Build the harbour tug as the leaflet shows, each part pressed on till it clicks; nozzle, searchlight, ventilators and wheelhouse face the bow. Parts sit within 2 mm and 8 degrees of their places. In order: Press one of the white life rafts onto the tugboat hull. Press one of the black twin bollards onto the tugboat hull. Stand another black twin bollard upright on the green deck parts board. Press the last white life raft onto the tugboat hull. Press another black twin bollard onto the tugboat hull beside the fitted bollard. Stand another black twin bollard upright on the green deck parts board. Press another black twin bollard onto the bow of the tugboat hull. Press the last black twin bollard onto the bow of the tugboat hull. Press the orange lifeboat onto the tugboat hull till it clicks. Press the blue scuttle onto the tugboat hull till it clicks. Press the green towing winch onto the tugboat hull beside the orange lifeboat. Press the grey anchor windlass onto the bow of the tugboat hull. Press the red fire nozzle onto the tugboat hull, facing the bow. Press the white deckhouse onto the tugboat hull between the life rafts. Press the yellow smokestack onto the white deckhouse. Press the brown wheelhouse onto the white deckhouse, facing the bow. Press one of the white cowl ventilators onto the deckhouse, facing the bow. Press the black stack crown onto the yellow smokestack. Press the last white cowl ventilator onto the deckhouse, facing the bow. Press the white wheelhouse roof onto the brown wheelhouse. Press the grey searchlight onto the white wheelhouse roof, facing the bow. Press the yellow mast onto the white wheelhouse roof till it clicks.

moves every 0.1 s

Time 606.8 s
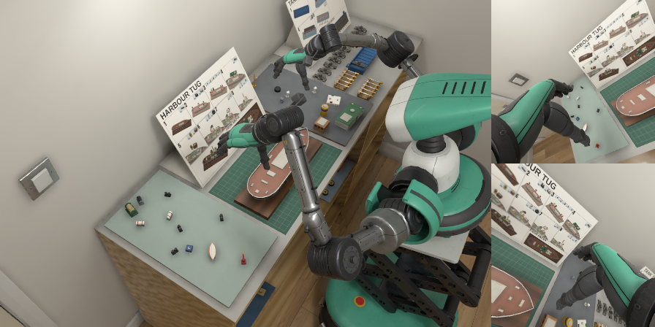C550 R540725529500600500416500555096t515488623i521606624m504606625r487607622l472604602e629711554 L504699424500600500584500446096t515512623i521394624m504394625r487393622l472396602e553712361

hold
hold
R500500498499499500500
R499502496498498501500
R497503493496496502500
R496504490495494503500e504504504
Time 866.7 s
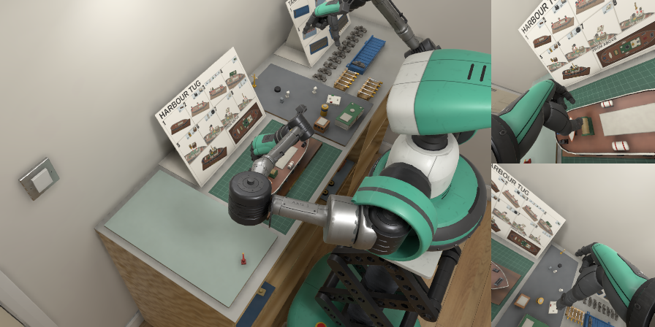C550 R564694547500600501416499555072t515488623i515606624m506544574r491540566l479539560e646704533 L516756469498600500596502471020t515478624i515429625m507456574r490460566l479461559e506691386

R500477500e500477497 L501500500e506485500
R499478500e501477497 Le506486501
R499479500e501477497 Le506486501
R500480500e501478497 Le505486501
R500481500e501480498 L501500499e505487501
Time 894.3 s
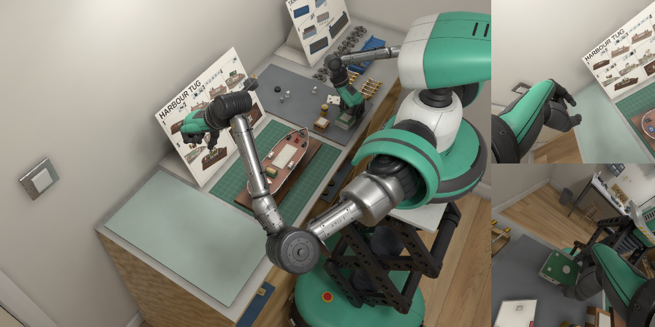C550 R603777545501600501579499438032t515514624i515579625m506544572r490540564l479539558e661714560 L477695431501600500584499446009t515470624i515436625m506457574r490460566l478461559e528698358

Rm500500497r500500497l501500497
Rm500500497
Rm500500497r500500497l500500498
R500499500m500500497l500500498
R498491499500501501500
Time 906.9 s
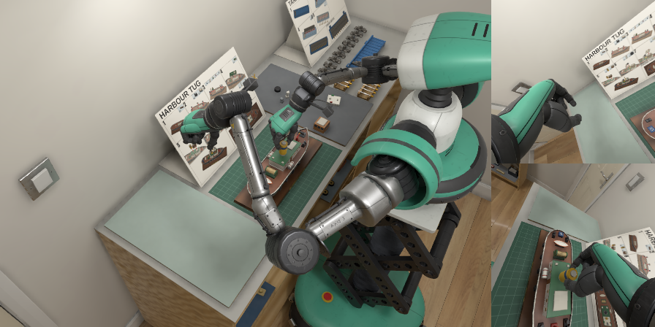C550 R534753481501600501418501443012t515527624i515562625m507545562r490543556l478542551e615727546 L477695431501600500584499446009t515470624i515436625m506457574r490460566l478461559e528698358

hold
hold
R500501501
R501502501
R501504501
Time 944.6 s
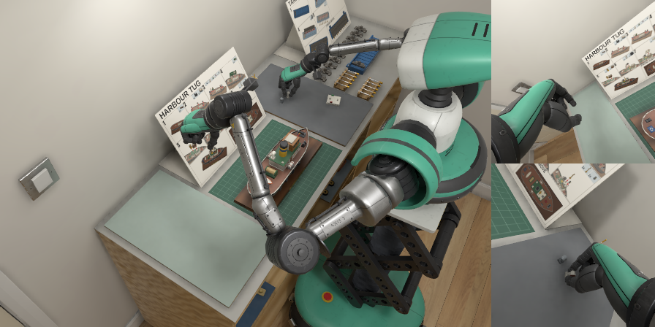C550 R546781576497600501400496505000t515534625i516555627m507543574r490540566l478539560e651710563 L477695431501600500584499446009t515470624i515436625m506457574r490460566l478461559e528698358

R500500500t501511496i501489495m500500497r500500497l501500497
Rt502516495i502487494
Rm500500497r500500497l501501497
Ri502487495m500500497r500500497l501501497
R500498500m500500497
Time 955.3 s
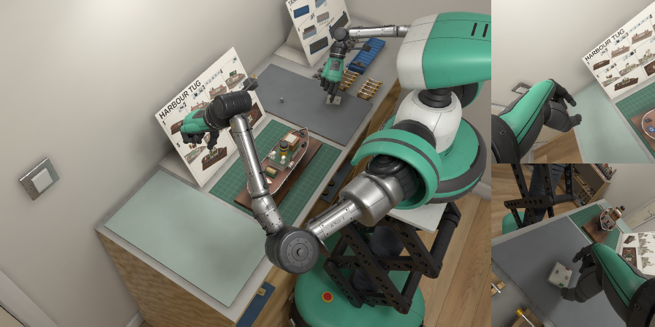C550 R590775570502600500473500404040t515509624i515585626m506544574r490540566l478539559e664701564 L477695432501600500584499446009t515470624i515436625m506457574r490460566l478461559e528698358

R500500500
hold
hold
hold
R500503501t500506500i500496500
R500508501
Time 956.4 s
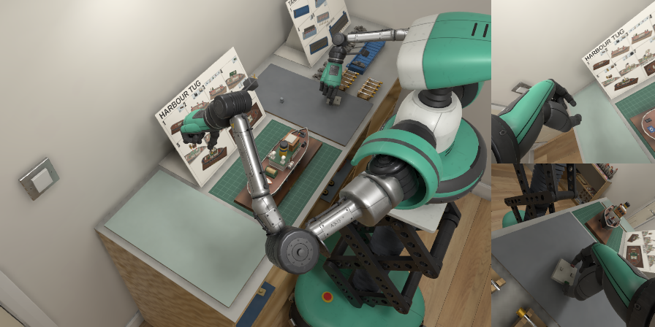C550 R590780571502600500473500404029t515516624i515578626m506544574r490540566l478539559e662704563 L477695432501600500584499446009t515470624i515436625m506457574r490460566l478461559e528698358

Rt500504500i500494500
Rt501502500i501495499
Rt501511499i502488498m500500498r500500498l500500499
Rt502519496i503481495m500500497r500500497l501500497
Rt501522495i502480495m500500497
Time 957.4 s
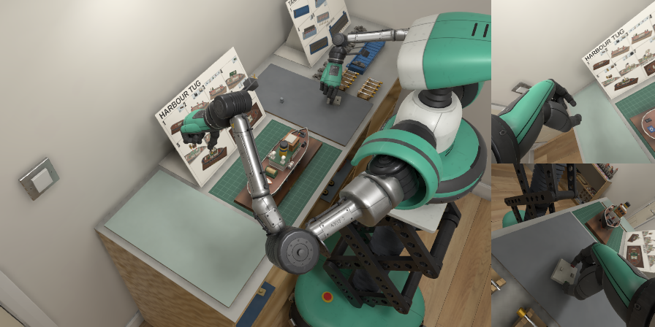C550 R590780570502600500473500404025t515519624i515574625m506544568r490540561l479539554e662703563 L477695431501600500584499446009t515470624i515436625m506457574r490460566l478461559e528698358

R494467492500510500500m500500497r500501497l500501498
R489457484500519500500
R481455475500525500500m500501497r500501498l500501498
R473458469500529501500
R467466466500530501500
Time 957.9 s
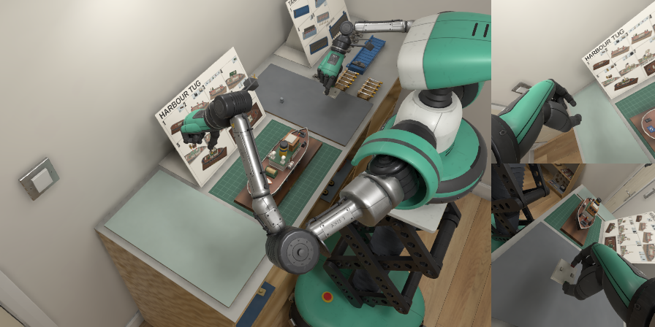C550 R582760561501600501443501418025t515519624i515574625m506545563r490541557l478541551e671696562 L477695431501600500584499446009t515470624i515436625m506457574r490460566l478461559e528698358

R464473466499531500500r499501499l500501499
R462479465499531500500
R462482464499531501500
R464486462500531501500r500502499e483501505
R467488460500531500500
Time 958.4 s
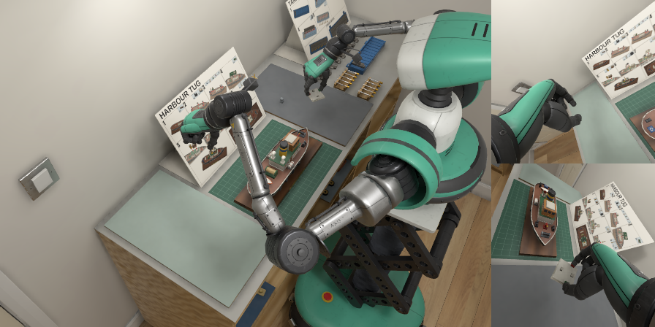C550 R564750543502600500409501460026t515519624i515574625m506545563r490542556l478542551e667696563 L477695432501600500584499446009t515470624i515436625m506457574r490460566l478461559e528698358

R471491456500531500500
R475494453500531501500
R478495450500531501500
R481496448500531500500
R482499445500531500500e428519492
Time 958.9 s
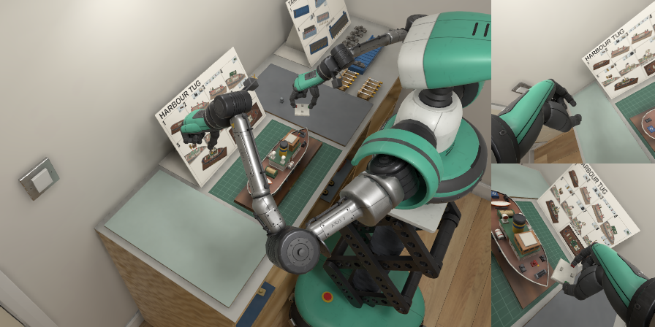C550 R551746519501600499401501512026t515519624i515574625m506545563r490543556l478542550e646702565 L477695432501600500584499446009t515470624i515436625m506457574r490460566l478461559e528698358

R482501444501530500500e420519483
R482504448501527500500e422518474
R483506456501522500500
R487509469501515500500
R492509481500509500500
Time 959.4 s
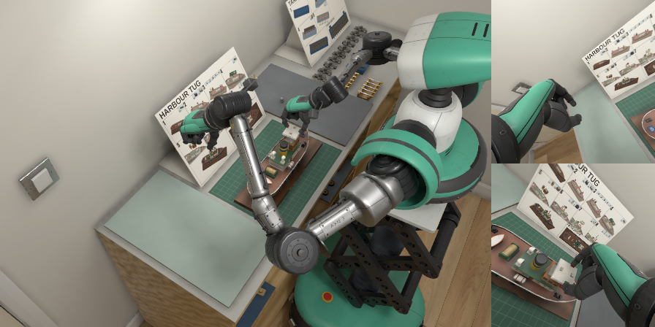C550 R543748496500600500415500552026t515519624i515574625m506545563r490543556l478542550e612711553 L477695431501600500584499446009t515470624i515436625m506457574r490460566l478461559e528698358

R497506492
hold
hold
R500500500
hold
R501502500500499501500
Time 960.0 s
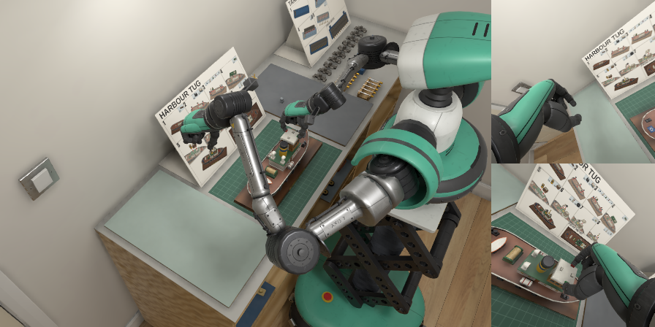C550 R542750494500600500416500555026t515519624i515574625m506545563r490543556l478542550e610712551 L477695431501600500584499446009t515470624i515436625m506457574r490460566l478461559e528698358

R502503501499499502500
R502504501
R500504501
R500505500
R500505500
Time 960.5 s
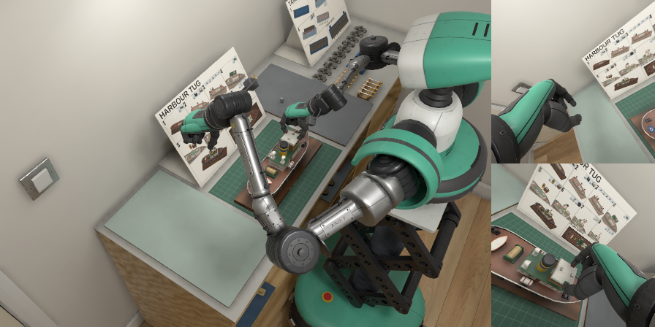C550 R542752494498600499416499554026t515518624i515574625m506545563r490543556l478542550e611713552 L477695431501600500584499446009t515470624i515436625m506457574r490460566l478461559e528698358

R500506500
R500508500
R500510500
R500512501
R500512501
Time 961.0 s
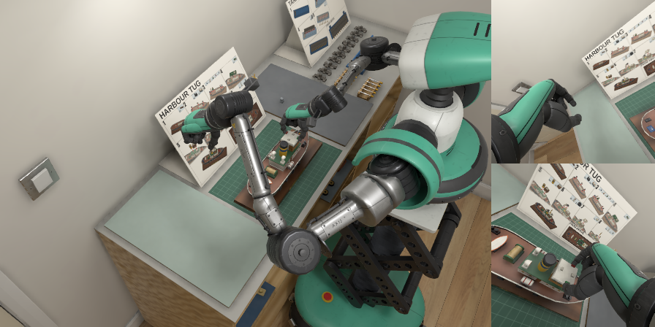C550 R542753494497600499416498554026t515518624i515574625m506545563r490543556l478542550e612714552 L477695431501600500584499446009t515470624i515436625m506457574r490460566l478461559e528698358

hold
hold
R501508501t501517497i502483496
R501504500t501506499i501494499
R501502500t500499500i500501500
R501500500t500498500i500501500
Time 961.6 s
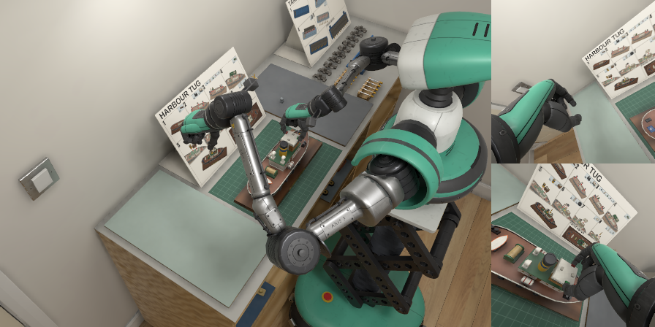C550 R542753494498600499416499554027t515517624i515575625m506545563r490543556l478542550e611714552 L477695431501600500584499446009t515470624i515436625m506457574r490460566l478461559e528698358

R501499500t500498500i500501500
R501498500t500497500i500502500
R500493502t500495500i500505500m500500502r500499501l500499501
R500488505500499500500t500497500i500505500m500499506r500499502l501497503e502491505
R499487516500495500500i500503500r500498506l500499504e513487513
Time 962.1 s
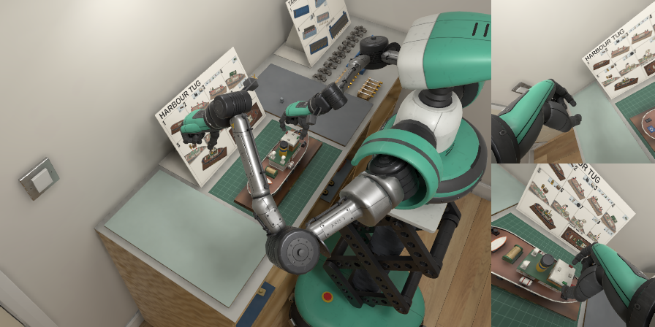C550 R542750495498600499416499554035t515513624i515580625m506544565r490542557l478540552e612712552 L477695431501600500584499446009t515470624i515436625m506457574r490460566l478461559e528698358

R499490528500489500500m500500506r500499504l500499503
R498495543500481500500m500500506r500499507l501500506
R498499552500474500500r500499505
R499503555500470500500i500499500
R499505553500469500500m500500501
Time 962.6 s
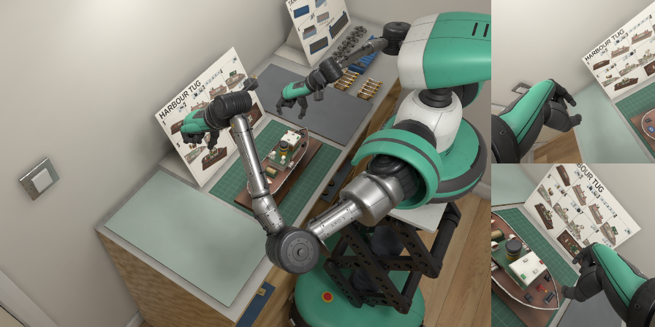C550 R541748515500600499402500521035t515513624i515581625m506544574r490540565l479539559e633705563 L477695432501600500584499446009t515470624i515436625m506457574r490460566l478461559e528698358

R498507551500469500500r500500501l500500501
R498509550500470501500
R498511549500470502500
R498512548499470502500
R498514547499469501500
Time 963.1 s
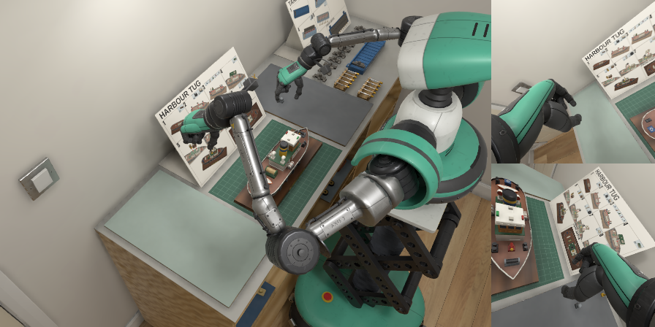C550 R541753538500600499404500473034t515513624i515580625m506544574r490540566l479539560e645703565 L477695431501600500584499446009t515470624i515436625m506457574r490460566l478461559e528698358

R498517547500469501500
R498522546500469502500
R498526545500469502500
R498531539500472502500e461511490
R498533532500476502500e459509488
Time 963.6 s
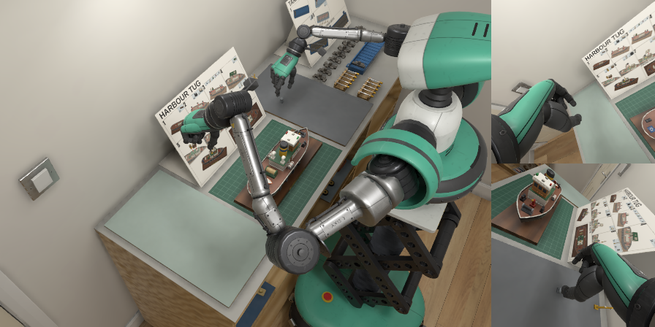C550 R540765563499600496435496425034t515513624i515580625m506544574r490540566l479539560e632709562 L477695432501600500584499446009t515470624i515436625m506457574r490460566l478461559e528698358

R499529520501483501500
R500523510501490500500
R500513504502495500500
R501505501
hold
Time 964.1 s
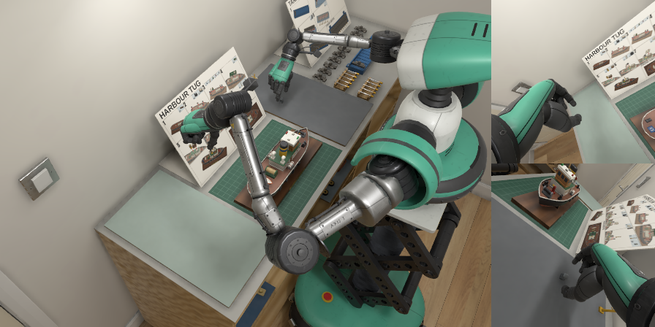C550 R539775569499600496449496414034t515513624i515580625m506544574r490540566l479539560e622711558 L477695431501600500584499446009t515470624i515436625m506457574r490460566l478461559e528698358

hold
R500501501t500503500i500497500
R500503501499501500500t500509500i500492500
R501505501t500512500i500488500
R501507500t500511500i500488500
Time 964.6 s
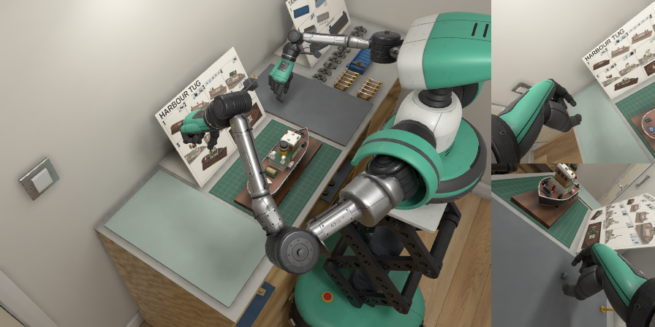C550 R540776569499600496448496414024t515520624i515573625m506544574r490540566l479539560e621712558 L477695431501600500584499446009t515470624i515436625m506457574r490460566l478461559e528698358

R500507500t500509500i500495500
R500507500t500502500i500495500
R500506500t500502500
R500504500
R500502500t501509498i502491497m500500499r500500498l500500499
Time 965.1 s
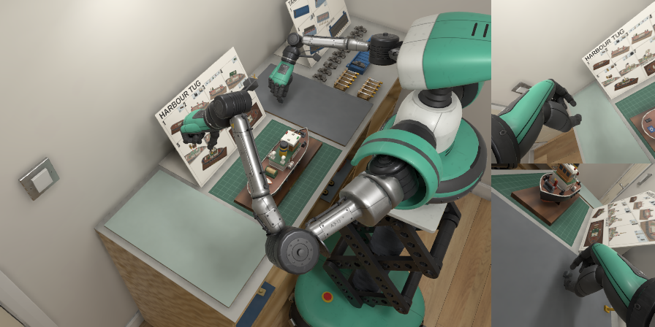C550 R540779569499600496448496414012t515527624i515565626m506544574r490540566l479539560e621713557 L477695431501600500584499446009t515470624i515436625m506457574r490460566l478461559e528698358

Rt500501500i500499500m500500501r500499500l500499500
Rt500506499i501493499m500500499r500500499l500500499
Rt499498501i499504501m500500501r500500501l500500501
Rt500500501i500500501
R501502500500500501500t500502501i500498501
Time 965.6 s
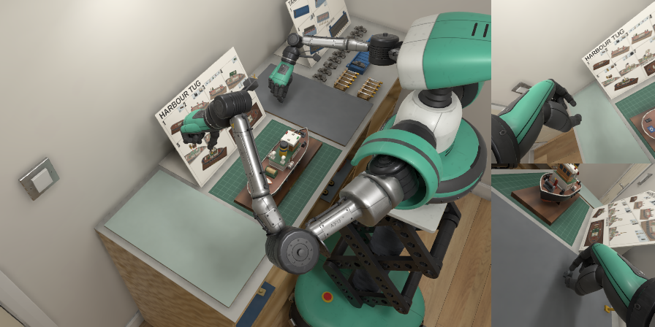C550 R540780569499600496448496414006t515531624i516561625m506544574r490540566l478539559e620713557 L477695431501600500584499446009t515470624i515436625m506457574r490460566l478461559e528698358

R501505499t500504500
R501505499t500506500i501494500
R500503500t500505500i501494500
Rt500501499i500497499
Rt501507498i501492497m500500499r500500499l501500499
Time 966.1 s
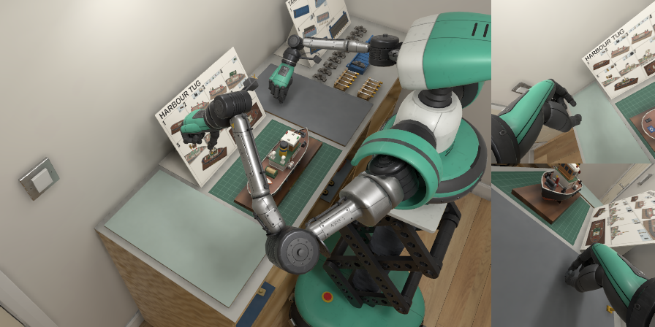C550 R540781569498600496449495414001t515535625i516557627m506544574r490540566l478539560e621714557 L477695431501600500584499446009t515470624i515436625m506457574r490460566l478461559e528698358

Rt501513495i502486494m500500497r500500497l501500497
R500500500t502518494i503484493
Rm500500497r500500497l501500497
Rt502517494i503484493m500500497r500500497l501500497
Rm500500497
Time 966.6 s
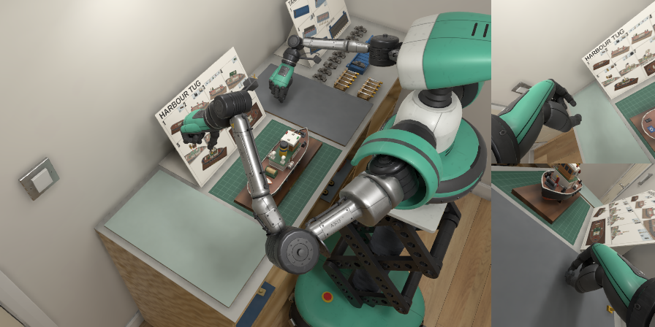C550 R540782569498600496448495414000t515536624i517555625m506544570r490540562l479539556e621714556 L477695431501600500584499446009t515470624i515436625m506457574r490460566l478461559e528698358

Rm500500497r500500497l500500498
R500498500m500500497r500500497l500500498
R500491499500501500500
R500481497500503500500t503516494m500500497r500501498l500501498
R500468490500511500500
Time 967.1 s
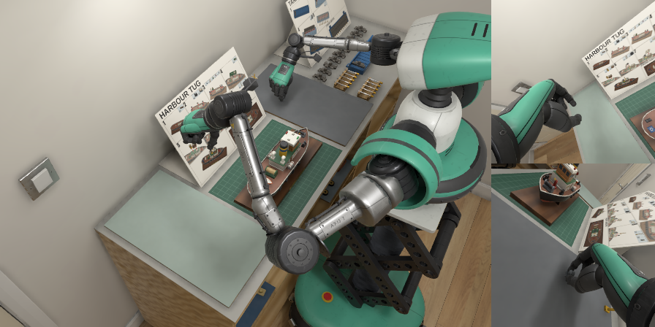C550 R540778568498600496447496415000t515536624i518555625m506544566r490540558l479539553e623713558 L477695432501600500584499446009t515470624i515436625m506457574r490460566l478461559e528698358

R502459482500520500500m500500497r500501498e541484517
R503458472500526500500e547481516
R503461463500529500500m500501498r499501499l500501499
R503469457499530500500
R502472455499530501500
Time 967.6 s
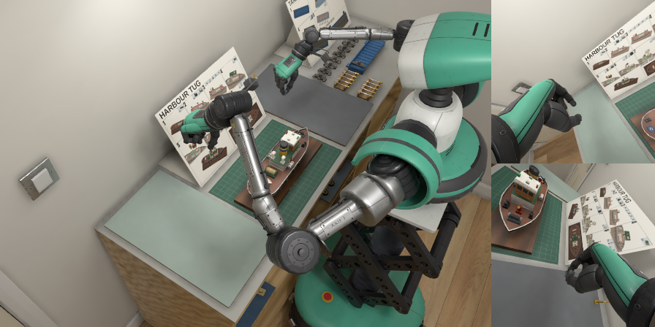C550 R540759554497600499416497446000t515536624i518556625m506545563r490541557l478541551e643705565 L477695431501600500584499446009t515470624i515436625m506457574r490460566l478461559e528698358

R502478454499530500500t503516494r500502499l500501499
R502481453499530500500
R502484453499530500500
R502486453499531500500
R501488452499531501500
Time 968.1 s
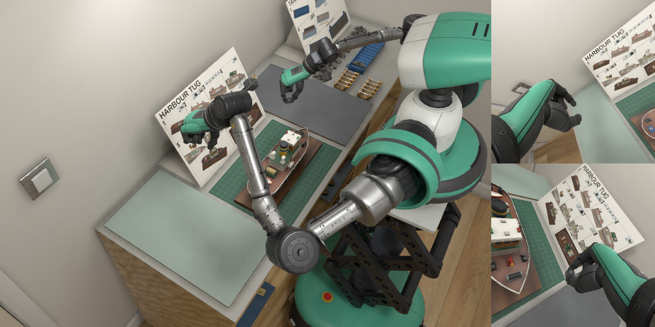C550 R541750533496600501401496491000t516536624i518556625m506545562r490543556l478542551e646701565 L477695431501600500584499446009t515470624i515436625m506457574r490460566l478461559e528698358

R501490451500531501500
R502492449500531500500
R502495448500530499500e438512483
R502499450500527499500
R502502455500523499500
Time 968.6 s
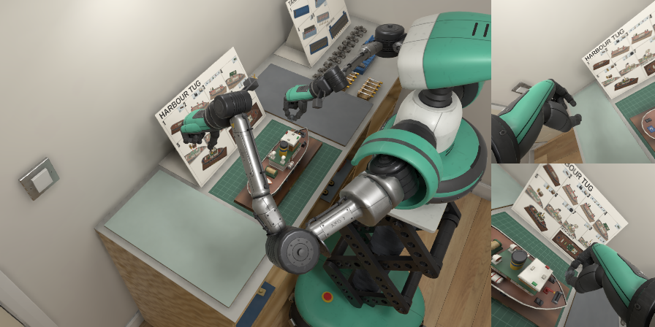C550 R542746505495600502412494546000t516536624i518556625m506545562r490543556l478542551e621707559 L477695431501600500584499446009t515470624i515436625m506457574r490460566l478461559e528698358

R502505467500517499500t504516494
R501508479501510499500
R501506490
hold
R500500500500500500500
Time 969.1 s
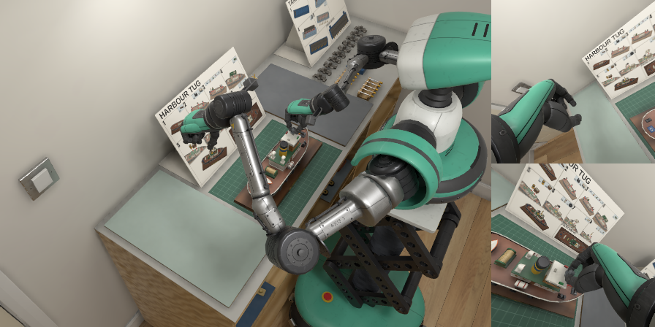C550 R543748495496600504420494560000t517536624i518556625m506545562r490543556l478542551e609712551 L477695431501600500584499446009t515470624i515436625m506457574r490460566l478461559e528698358

hold
hold
R501501500501500499500
R501503501503501498500
R501504501
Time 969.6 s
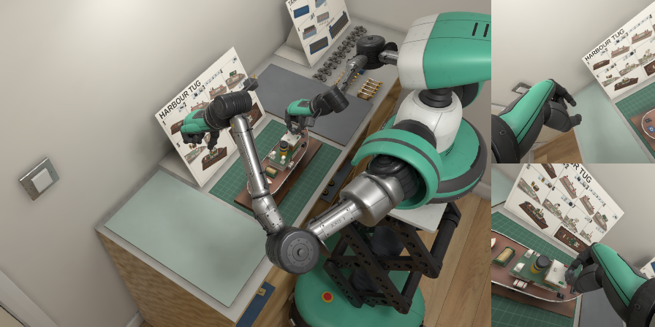C550 R543749495497600506421494561000t517536624i518556625m506545562r490543556l478542551e608712550 L477695431501600500584499446009t515470624i515436625m506457574r490460566l478461559e528698358

R501504500
R501505500
R500505500
R500506500
R500508500
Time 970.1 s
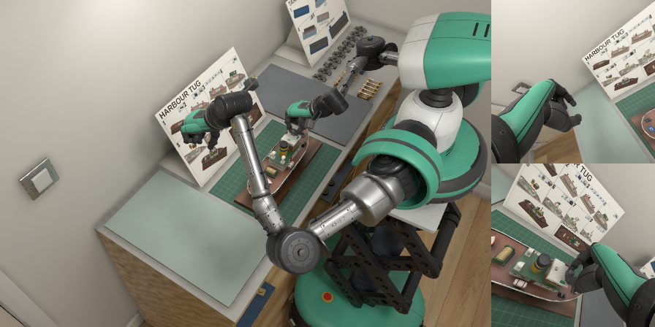C550 R543750495497600507421494561000t517536624i518555625m506545562r490543556l478542551e608712550 L477695431501600500584499446009t515470624i515436625m506457574r490460566l478461559e528698358

R500511500
R500512501
R500512501t500515495i501484494
Rt500509498i500490497m500500501r500500501l500500501
Rt500506499i500493498m500500503r500499502l501499502
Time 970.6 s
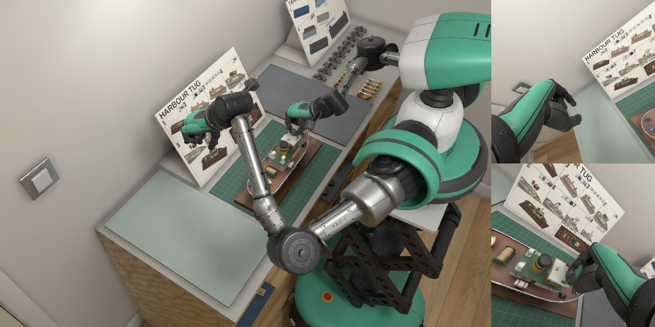C550 R543751495496600507421493561000t515536624i516556626m506545563r490543556l478542551e608713550 L477695431501600500584499446009t515470624i515436625m506457574r490460566l478461559e528698358

Rm500499504r500499503l501499503
R501511502t501504499i501494498m500500502l500499501
R501508502t500501500i500498500m500500499r500500499l500500499
R501505501t500499500i500500499
R501502501t500498500i500500499m500500498
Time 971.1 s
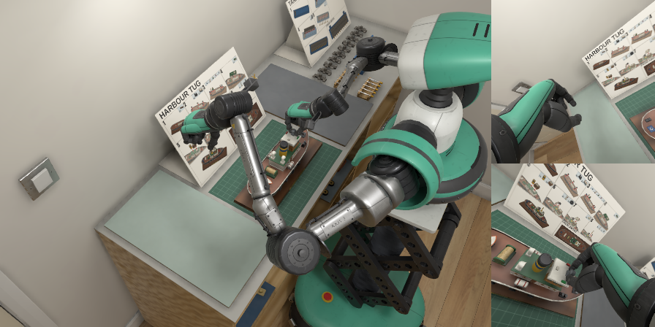C550 R543751495497600506421494561000t515536623i516559626m506544564r490542557l478541552e608713550 L477695431501600500584499446009t515470624i515436625m506457574r490460566l478461559e528698358

R501500501t500497500i500501499r500501499l500501499e499496501
R501499501t500497500i500501500m500500499
R501497501t499493500i499506500m500500501r500500501l500500501
R501491500t499486501i499512500m500500502l500500503
R500485501t500480501i499516500m500499507r500498506l501498505
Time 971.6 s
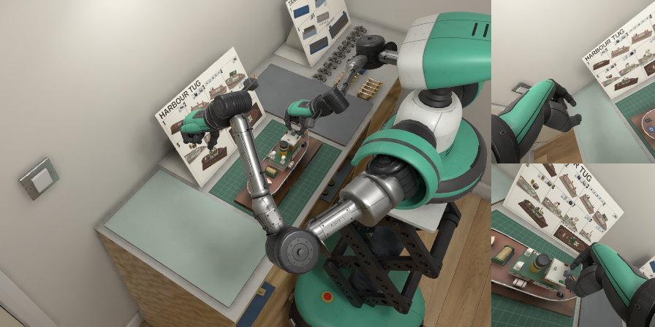C550 R544748495498600507421494561015t514525624i515567625m507544565r490542558l478542553e608711550 L477695431501600500584499446009t515470624i515436625m506457574r490460566l478461559e528698358

R497484507t501486501i500513500m500500505l501497504
R494487516t501494500m500500506r500499503l501498504
R490491531m500500505r500500502l500499504
R487494544499500501500r500500502l500500502
R484497555l500500502e532490520
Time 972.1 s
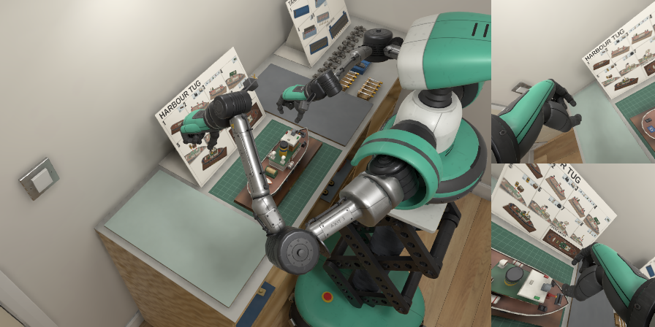C550 R540743507497600506421494561030t515516624i515577625m507544573r490541563l478539559e613708555 L477695431501600500584499446009t515470624i515436625m506457574r490460566l478461559e528698358

R482500560499500502500r500500502e532490518
R480502563499500502500e529492514
R480504563r500500502e525495510
R481505562e519496507
R481507562500500501500e514498505
